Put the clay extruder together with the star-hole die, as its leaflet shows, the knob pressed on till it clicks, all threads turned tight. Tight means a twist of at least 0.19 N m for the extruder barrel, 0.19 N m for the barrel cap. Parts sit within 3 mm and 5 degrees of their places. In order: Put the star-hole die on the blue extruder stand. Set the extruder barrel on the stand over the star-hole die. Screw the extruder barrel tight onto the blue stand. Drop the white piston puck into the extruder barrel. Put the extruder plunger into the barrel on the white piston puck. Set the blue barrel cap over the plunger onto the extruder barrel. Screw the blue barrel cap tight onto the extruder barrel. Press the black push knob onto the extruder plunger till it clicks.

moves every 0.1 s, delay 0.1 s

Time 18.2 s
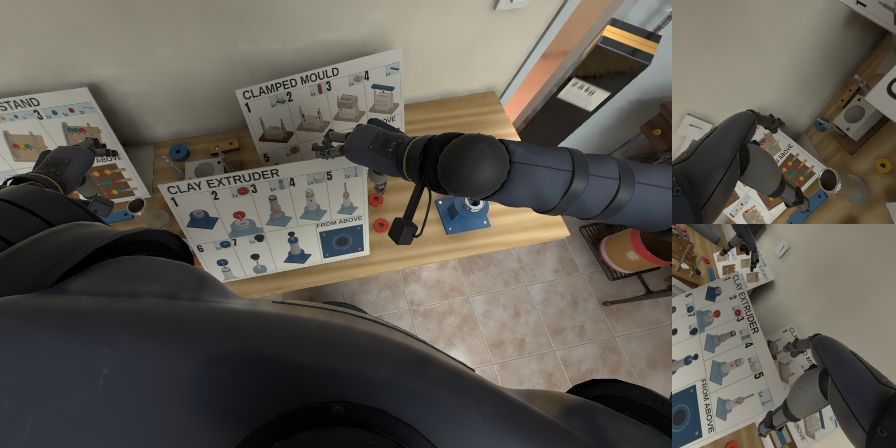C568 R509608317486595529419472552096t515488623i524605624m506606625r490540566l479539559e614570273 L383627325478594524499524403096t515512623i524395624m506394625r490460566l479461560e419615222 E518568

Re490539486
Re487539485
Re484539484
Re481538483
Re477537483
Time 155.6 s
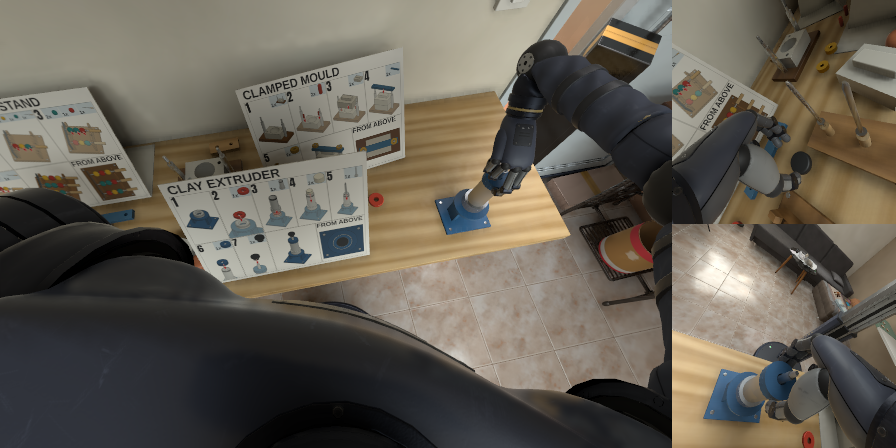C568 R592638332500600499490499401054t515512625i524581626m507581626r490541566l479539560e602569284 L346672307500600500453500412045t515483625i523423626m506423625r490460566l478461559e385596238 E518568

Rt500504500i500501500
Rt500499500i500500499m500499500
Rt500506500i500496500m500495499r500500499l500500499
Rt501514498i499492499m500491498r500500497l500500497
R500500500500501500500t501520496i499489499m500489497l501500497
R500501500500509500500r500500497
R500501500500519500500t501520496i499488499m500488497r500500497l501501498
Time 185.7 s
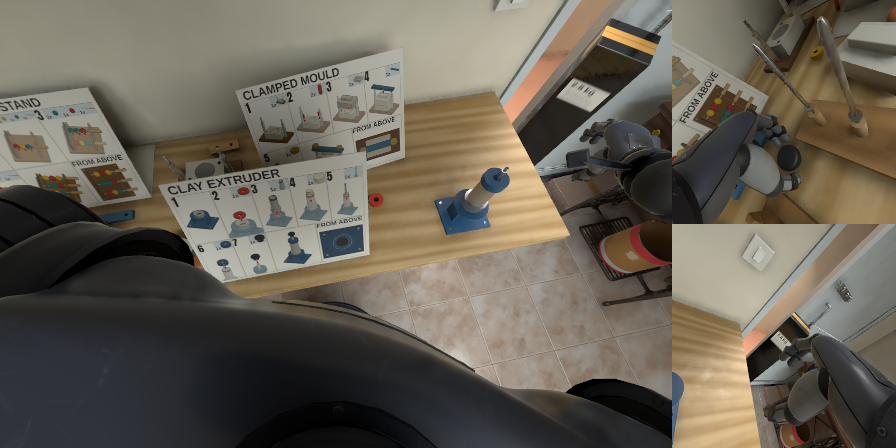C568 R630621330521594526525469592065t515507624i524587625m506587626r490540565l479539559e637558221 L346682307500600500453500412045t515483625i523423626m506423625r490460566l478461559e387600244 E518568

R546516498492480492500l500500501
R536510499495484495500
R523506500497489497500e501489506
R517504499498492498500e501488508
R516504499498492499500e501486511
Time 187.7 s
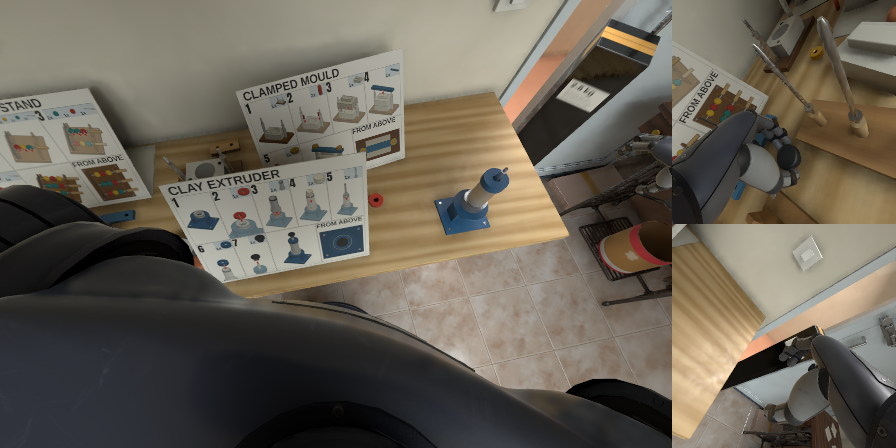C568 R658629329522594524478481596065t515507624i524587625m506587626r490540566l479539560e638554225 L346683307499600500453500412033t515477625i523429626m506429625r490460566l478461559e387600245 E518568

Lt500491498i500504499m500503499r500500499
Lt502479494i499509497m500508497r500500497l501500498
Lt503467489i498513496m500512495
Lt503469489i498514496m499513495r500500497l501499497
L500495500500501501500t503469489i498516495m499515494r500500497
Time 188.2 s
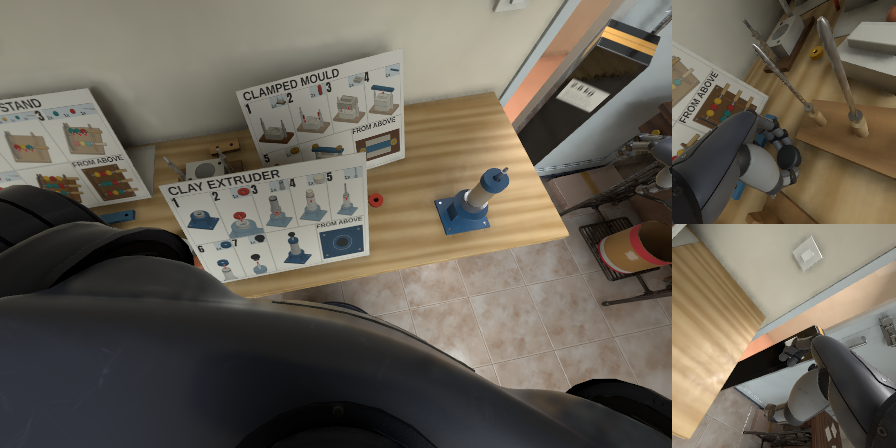C568 R658629329522594524478481596065t515507624i524587625m506587626r490540566l479539560e638554225 L346683307499600500453500412028t515475624i523431625m506431625r490460564l479461557e387600245 E518568

L501484500501501503500l500500498
L503471501503501505500r500500497l500500498
L505461501505502508500
L509453504506504511500r500500497l500499498
L515447509507504513500
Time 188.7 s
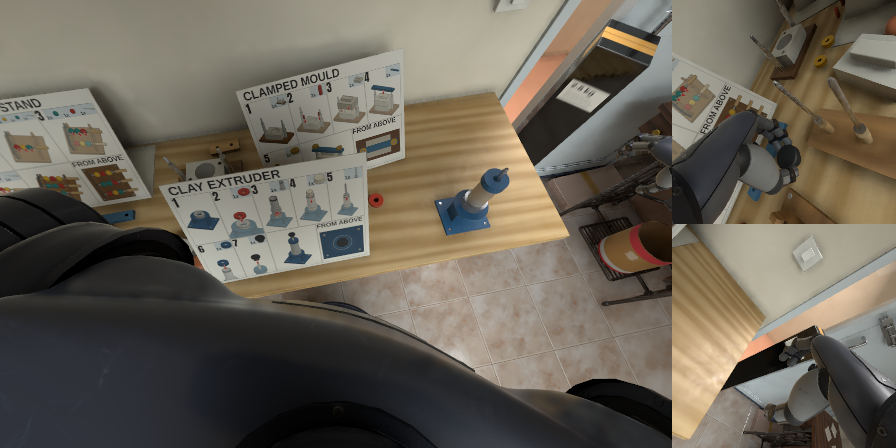C568 R658629329523594524478481596065t515507624i524587625m506587626r490540566l479539560e638554225 L347671308491600504451500413028t515474624i523432625m505431625r491460560l479460554e388596233 E518568

L523444516508505513500r500499497l500499498e509494469
Re500498501 L531445523507505509500e509502483
L539450528505505504500e508509498
L545457533504506500500r499499499l500499499e502508508
L549465534503506498500e495503514
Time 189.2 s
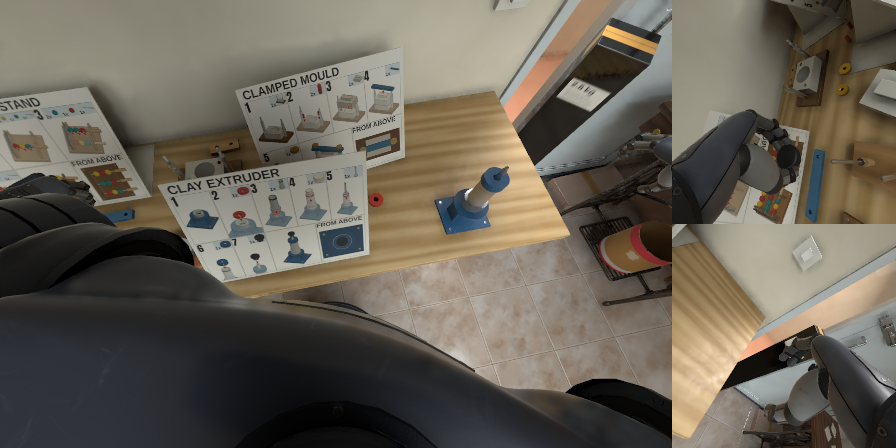C568 R658628329522594524478481596065t515507624i524587625m506587626r490540566l479539560e638552226 L361641318474595518443500418028t515474624i523432625m505431625r491459557l479459552e391594221 E518568

L554472534502506496500
L558477533502506496500r500498499
L560481532503506496500
L562484531503506495500
L563488529502506495500
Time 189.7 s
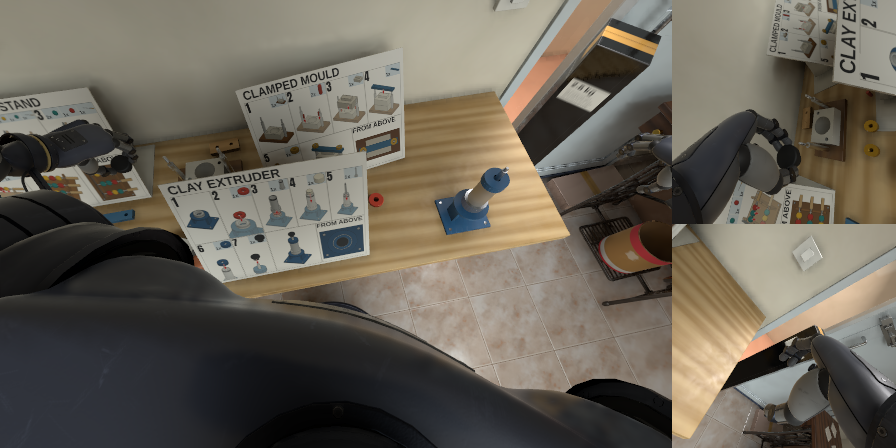C568 R658628329523594524478481596065t515507624i524587625m506587626r490540566l479539560e638552226 L392626336481595525435507425028t515474624i523432625m505431625r490457556l478458551e388596231 E518568

L564490526502506495500e491501533
L566492524502506495500
L567494521502506495500
L568495519502506495500
L569496517502506494500e511514543
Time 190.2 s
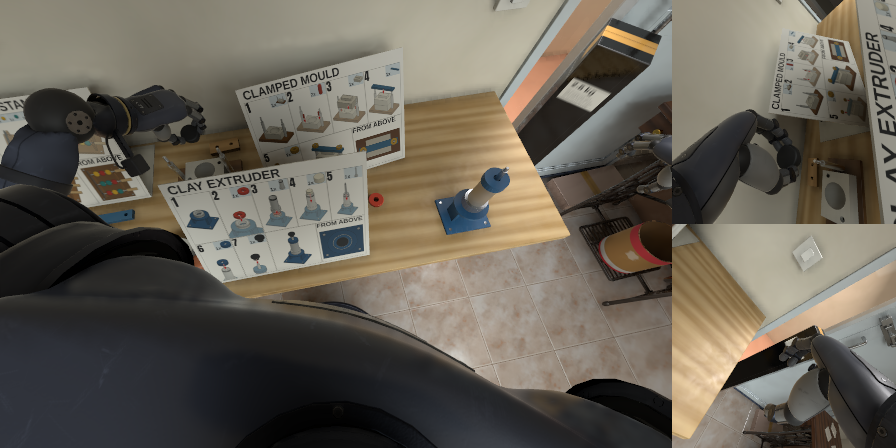C568 R658628329523594524478481596065t515507624i524587625m506587626r490540566l479539560e638552226 L428621350493595529428515433028t515474624i523432625m505431625r490457556l478458551e385598250 E518568

L569497515501506494500e519518543
L570498512501506495500e527521542
L570499510501507495500e534523540
L571500507500507495500e541524537
L572500505500506495500e547523532
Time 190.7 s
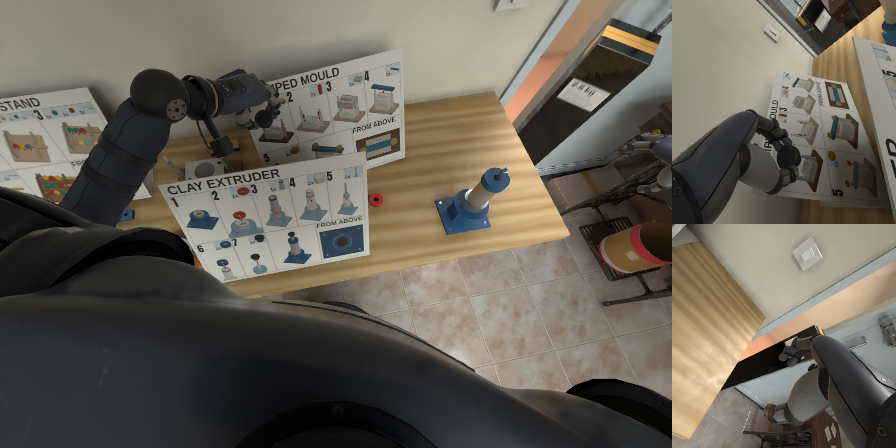C568 R658628329523594524478481596065t515507624i524587625m506587626r490540566l479539560e638552226 L470619358506595531422523443028t515474624i523432625m505431625r490457556l478458551e401610278 E518568

L572500502500506495500e550520528
L572500499500506495500e552518523
L572501497499506495500e554515519
L571501494499506496500e554511515
L571501492499506496500
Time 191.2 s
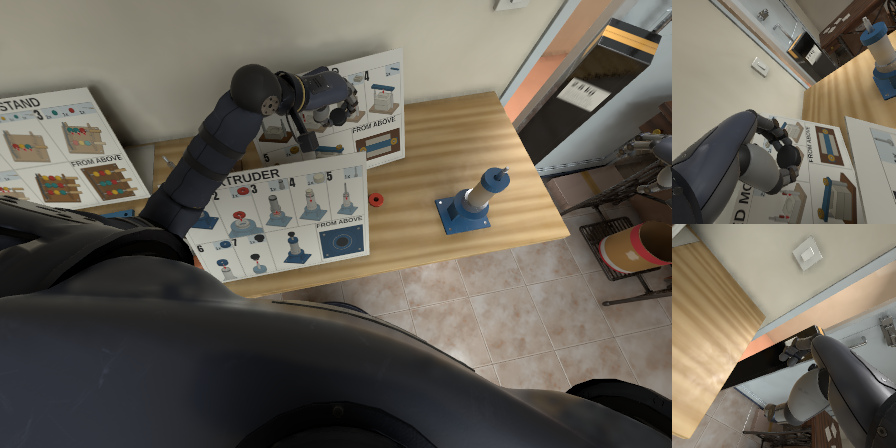C568 R658628329523594524478481596065t515507624i524587625m506587626r490540566l479539560e638552226 L510620357517594528418529451028t515474624i523432625m505431625r490457556l478458551e430619290 E518568

L571501489500506496500
L571500486500506496500e541497516
L571499483499506496500e527485530
L569499481498506498500e524475540
L567500480495506501500e538474534
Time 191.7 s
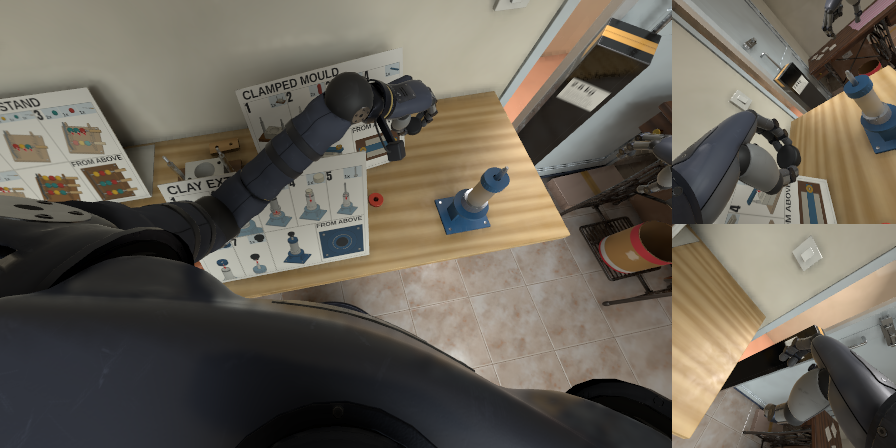C568 R658628329522594524478481596065t515507624i524587625m506587626r490540566l479539560e637552226 L549619350525594525415533460028t515474624i523432625m505431625r490457556l478458551e451614304 E518568

L565499479492506506500e556477520
L562497477490505510500e564473514
L556496476489504512500e557463518
L546496479491504512500e548457519
L536496483493503510500e540459513
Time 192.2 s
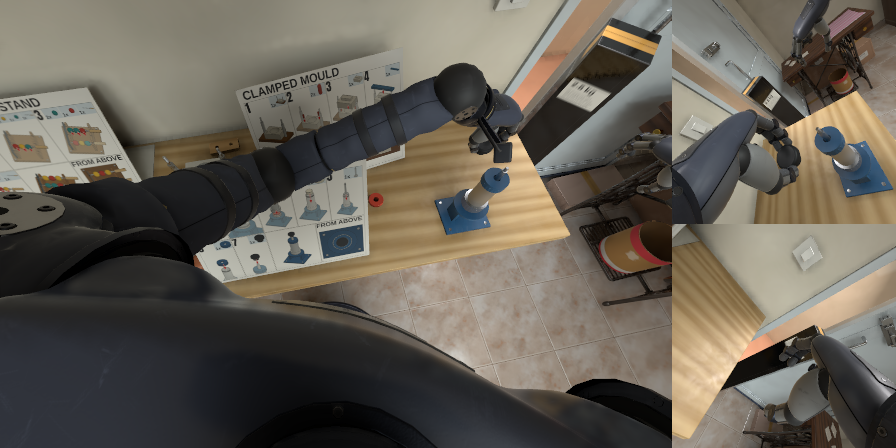C568 R658628329522594524478481596065t515507624i524587625m506587626r490540566l479539560e637552226 L579619338513599509408515463028t515474624i523432625m505431625r490457556l478458551e476600312 E518568

L526496487495502507500e531466507
L517497491496502505500e522476503
L508498495e511488501
hold
hold
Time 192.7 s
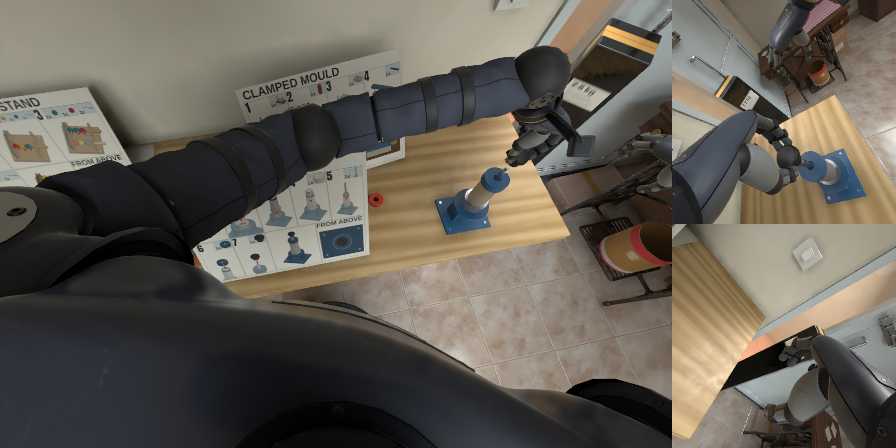C568 R658628329522594524478481596065t515507624i524587625m506587626r490540566l479539560e637552226 L592617331500600500406500467028t515474624i523432625m505431625r490457556l478458551e491584316 E518568

hold
hold
L500500500
L500502500
L499504500
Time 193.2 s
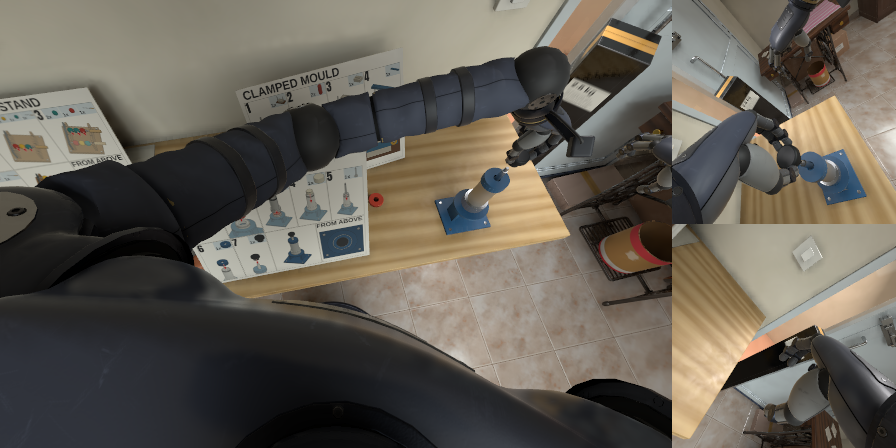C568 R658629329522594524478481596065t515507624i524587625m506587626r490540566l479539560e638552226 L592618331500600500406500467028t515474624i523432625m505431625r490457556l478458551e491585316 E518568

L498505500e498498503
L499505500e498496505
L499505500500499500500e499496504
L500505500e499497503
L500505499500500500500e499496503
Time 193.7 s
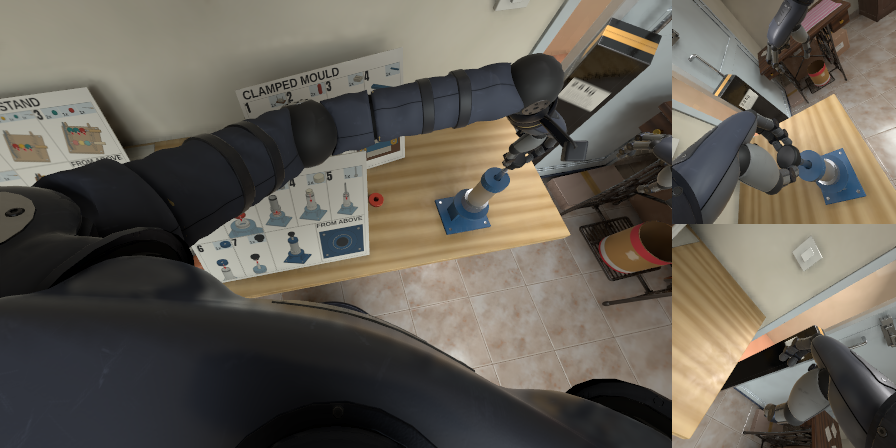C568 R658628329522594524478481596065t515507624i524587625m506587626r490540566l479539560e638552226 L592620331500600500406500466028t515474624i523432625m505431625r490457556l478458551e490584317 E518568

L500505499e499496503
L500505500e499496503
L499506501e499497503
L499505500e499497503
L499505500e499496503
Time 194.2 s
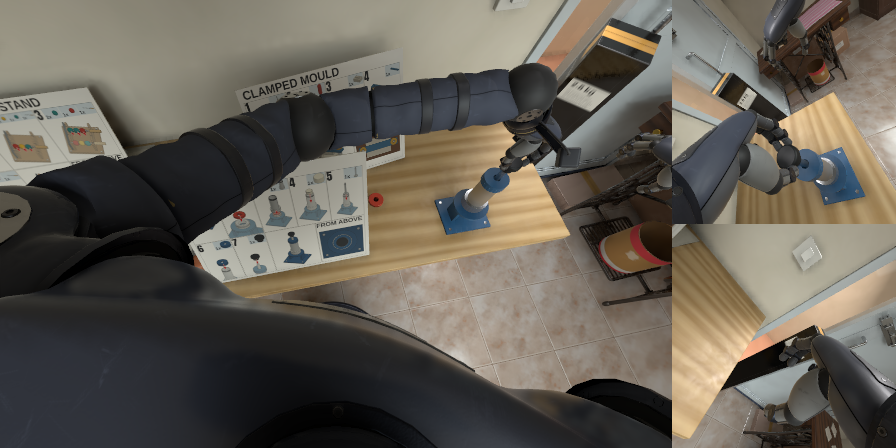C568 R658628329522594524478481596065t515507624i524587625m506587626r490540566l479539560e638552226 L592623331500600500406500466028t515474624i523432625m505431625r490457556l478458551e489582319 E518568

L500505500e499496503
L500505500e500497502
L499505500e500497502
L499506500
L500500501
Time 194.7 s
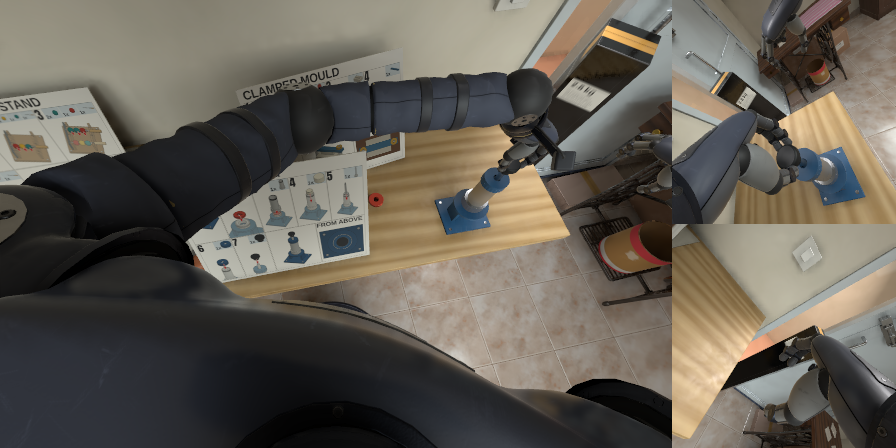C568 R658628329522594524478481596065t515507624i524587625m506587626r490540566l479539560e638552226 L592625332500600500406501466028t515474624i523432625m505431625r490457556l478458551e489580321 E518568

hold
hold
hold
hold
hold
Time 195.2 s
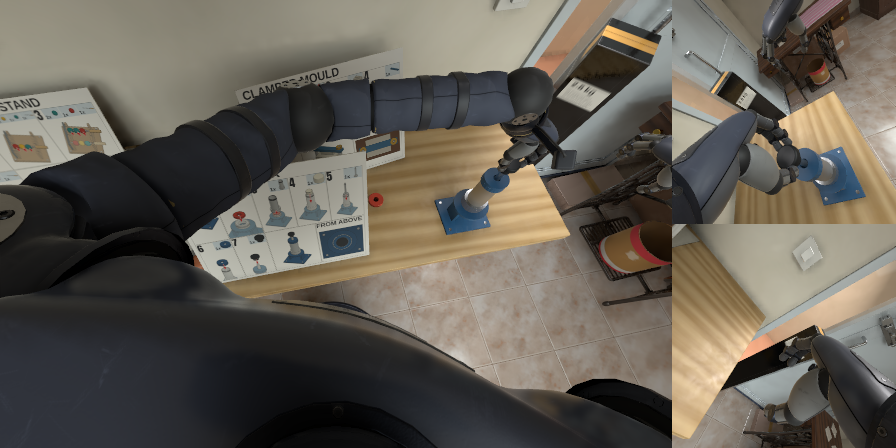C568 R658629329522594524478481596065t515507624i524587625m506587626r490540566l479539560e637552226 L592625332500600500406500466028t515474624i523432625m505431625r490457556l478458551e489579320 E518568

L500504499
L500507499t502470489i498516495
L499510500e499499501
L499512500e499496503
L499514501e500497502
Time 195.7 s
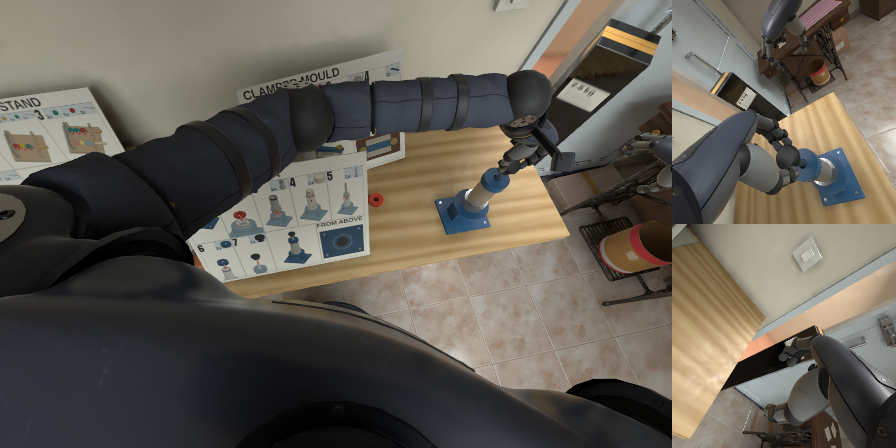C568 R659628329523594524478481596065t515507624i524587625m506587626r490540566l479539560e638552226 L592625332501600500406501466028t515475624i523432625m505432624r490457556l478458551e489579321 E518568

L499514501e500499501
L499514501
L499513501
L499509501
L499504501e499495503
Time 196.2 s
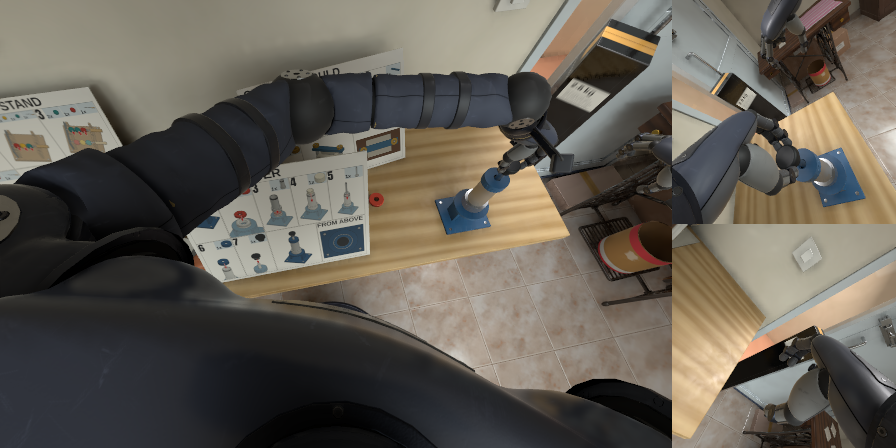C568 R659628329523594524478481596065t515507624i524587625m506587626r490540566l479539560e638553226 L593626332501600501406501466028t515475624i523432625m505432624r490457556l478458551e489576322 E518568

L499502501e499490505
L499500501e499492504
L499499501
hold
hold
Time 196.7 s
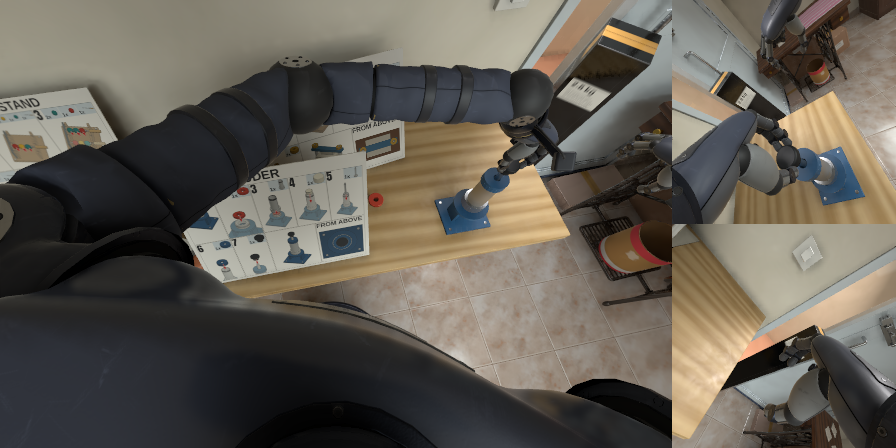C568 R658628329522594524478481596065t515507624i524587625m506587626r490540566l479539560e637552226 L592625331500600500406500466028t515475624i523432625m505432624r490457556l478458551e488573323 E518568

hold
Lt502476493i499511497m500510497
Lt501492498i500504499m500504499
Lt500501500i500499500m500499500
Lt500502500i500498500m500498500
Lt500503500i500497500m500497500
Lt500504500i500496500m500496500
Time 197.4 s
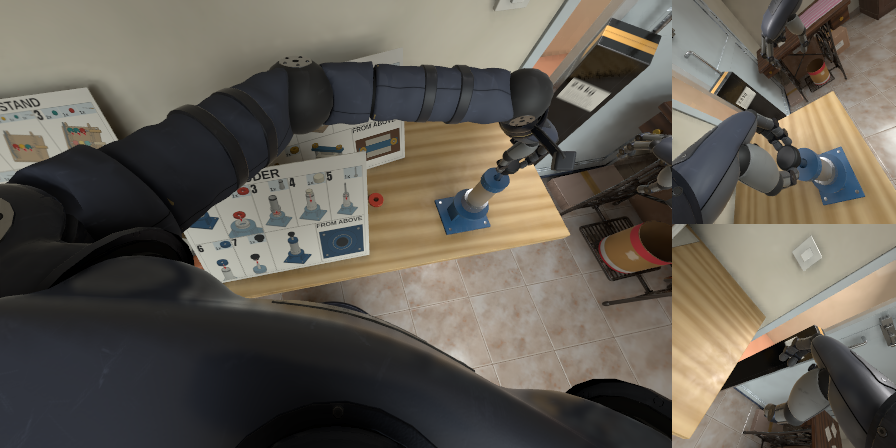C568 R658628329522594524478481596065t515507624i524587625m506587626r490540566l479539560e638552226 L592625331500600500406500466033t515477624i524430625m505430625r490457556l478458551e488573323 E518568

Lt500512500i500488500m500488500r500502504l501502503
Lt500515500i500485500m501485500r500501504l500501503
Lt500512500r500502507l501502505
Ll500501502
Lr500500504l500500502
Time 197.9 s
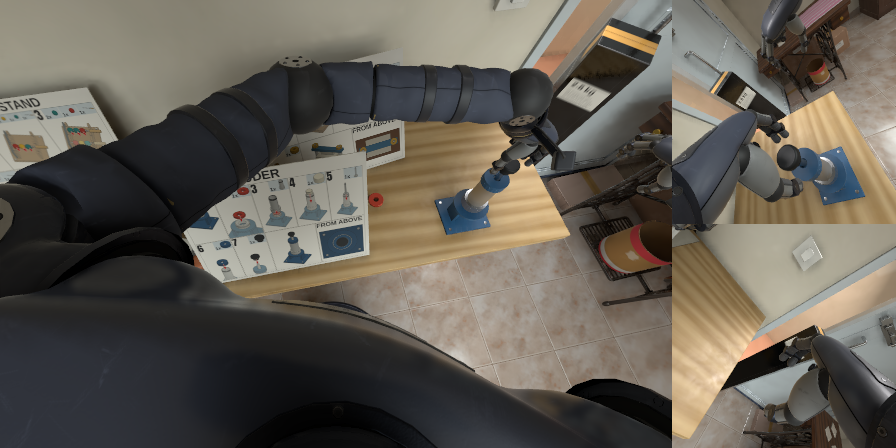C568 R658628329522594524478481596065t515507624i524587625m506587626r490540566l479539560e638552226 L592625331500600500406500466063t515492624i524414625m506414625r490459561l479460555e488573323 E518568

Lr500500502l500500502
Lr500500502
hold
L499497500r500500502l500500502
L497486501501500499500e495491506
L493476504502500496500e487486512
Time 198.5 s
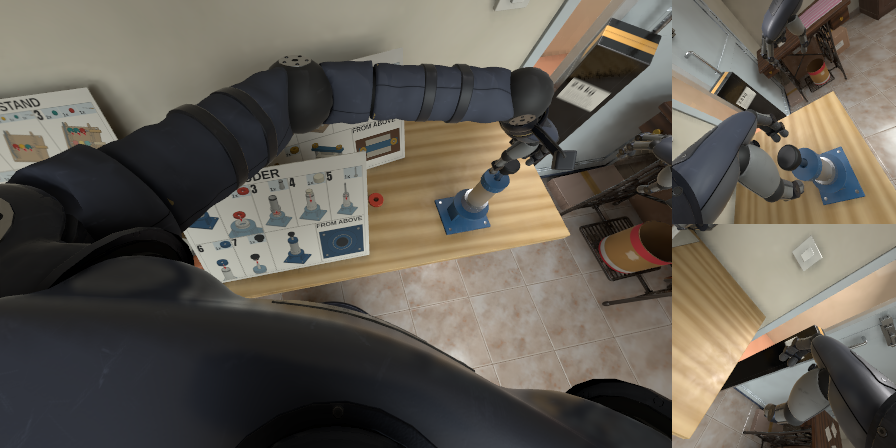C568 R658628329522594524478481596065t515507624i524587625m506587626r490540566l479539560e637552226 L592624331500600500406500466065t515494624i524414625m506413625r490459566l478460559e488573324 E518568

L481476512505500492500l501501501
L469480520507500489500
L461485526509500489500r500501500
L457490529510500490500
L457495529510500491500
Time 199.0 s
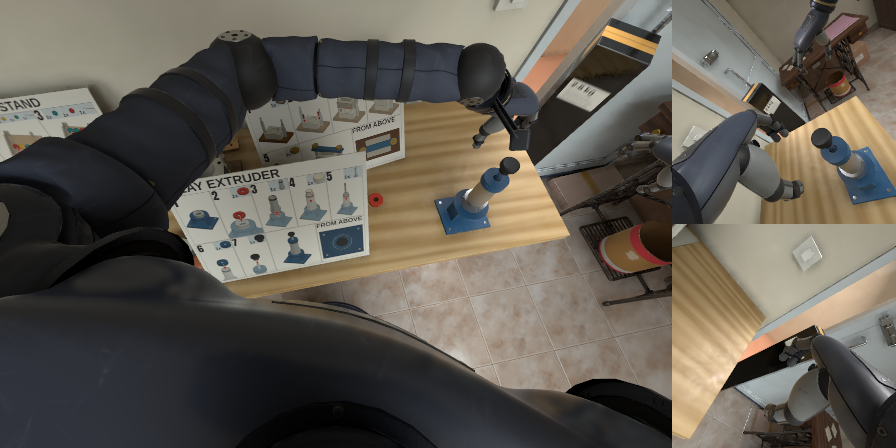C568 R658629329522594524478481596065t515507624i524587625m506587626r490540566l479539560e638552226 L578613342517598513408520467065t515494624i524414625m506413625r490460566l479461560e470571332 E518568

L459497528509500493500e450504504
L464498526505500497500e460496503
L469499523502500501500e470490503
L475499519
L480500515
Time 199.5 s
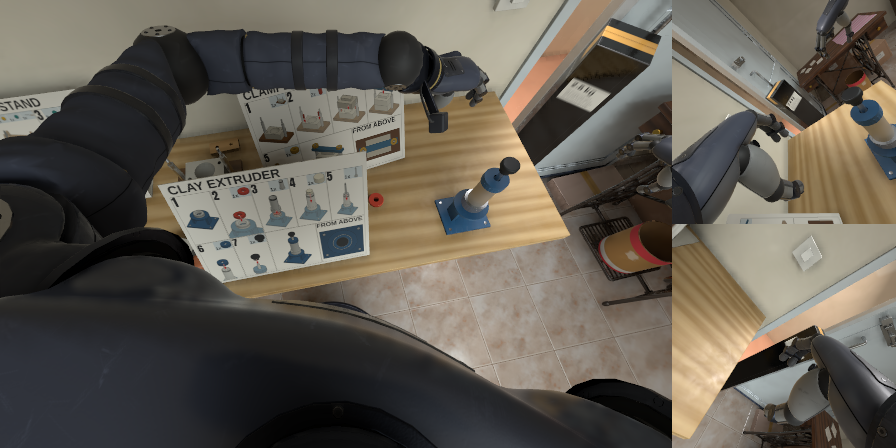C568 R658628329522594524478481596065t515507624i524587625m506587626r490540566l479539560e638552226 L558611357524594524410531470065t515494624i524414625m506413625r490460566l479461560e446571335 E518568

L489500508499500501500
hold
L500500500
hold
hold
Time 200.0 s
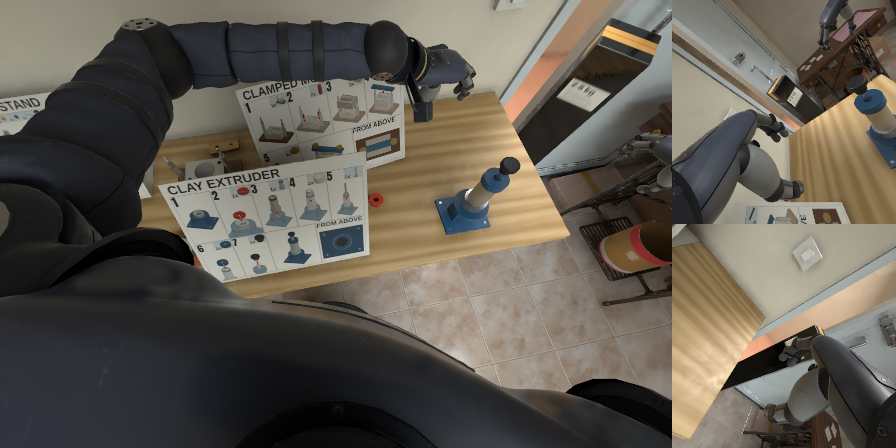C568 R658628329522594524478481596065t515507624i524587625m506587626r490540566l479539560e638552226 L554611360523595523409530470065t515494624i524414625m506413625r490460566l479461560e441569335 E518568

hold
hold
hold
hold
hold
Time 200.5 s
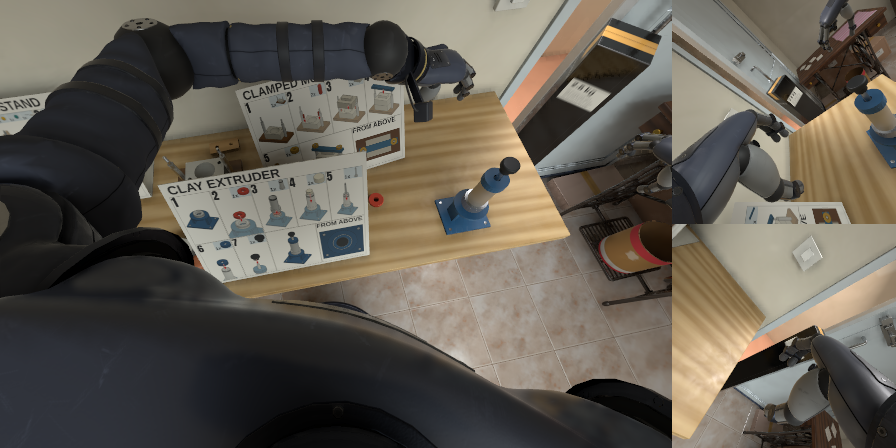C568 R658628329522594524478481596065t515507624i524587625m506587626r490540566l479539560e638552226 L554611360523595523409530470065t515494624i524414625m506413625r490460566l479461560e441569335 E518568

hold
hold
hold
hold
hold
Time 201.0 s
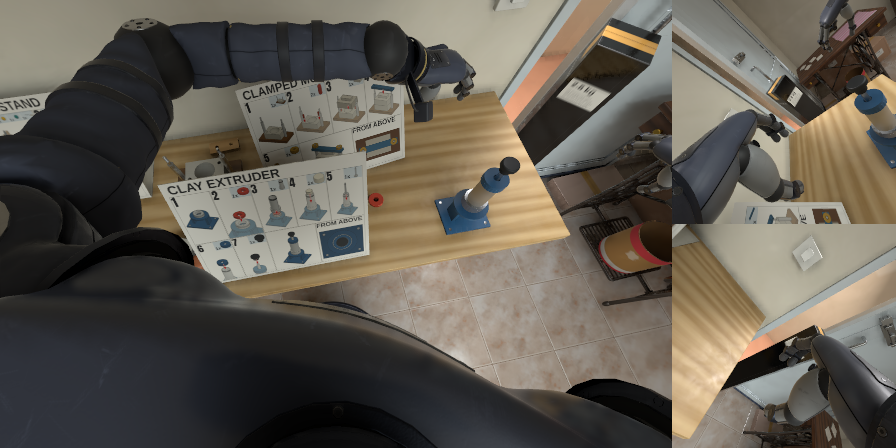C568 R658628329522594524478481596065t515507624i524587625m506587626r490540566l479539560e638552226 L554611360523595523409529470065t515494624i524414625m506413625r490460566l479461560e441569335 E518568

done
